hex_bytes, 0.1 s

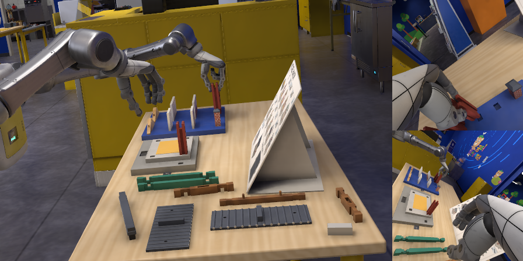R -161 296 1325, 15 96 23, 53 -28 80, 40, tips 14 23 134, 25 79 135, 6 79 136, -11 80 131. L 29 421 2039, 0 100 0, -100 0 4, 6, tips 16 -32 133, 17 -61 135, 7 -47 70, -11 -45 62. Base. Camera 536, -3 27 96, 99 11 0

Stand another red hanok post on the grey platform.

8008008008008008009E280080080080080080080080080080080080082980D7CD800800800FFF800800800800800800800800800800800800800800800
